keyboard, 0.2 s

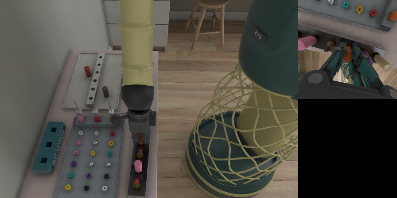R -29 705 387, 1 100 1, 8 -1 100, 19. Camera 796, 0 79 61, 100 0 0

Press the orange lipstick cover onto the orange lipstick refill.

> r1 w1 x19
